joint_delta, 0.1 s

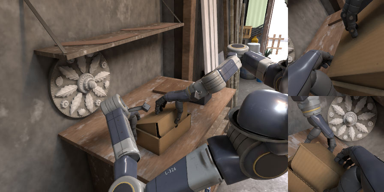R joints 27 95 -92 119 39 -74 91, 465 8 113, 26 16 -95, 93 21 30, 72, tips 17 1 124, 21 87 125, 4 88 125, -13 83 122, -28 82 109. L joints 40 65 -65 81 85 -69 -22, 557 98 58, -4 -20 -98, -58 80 -14, 88, tips 15 5 124, 21 -99 125, 4 -98 125, -13 -99 122, -28 -98 105. Torso joints 503. Base. Camera 18 609 559, 62 -66 -42, -74 -67 -6

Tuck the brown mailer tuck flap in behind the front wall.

R501493496507498499505514t498496500i500510500m500509500r500514499l500513498 L500500500500501500499499t500501500i501500500m500500500r500500500l500500500 B500500500
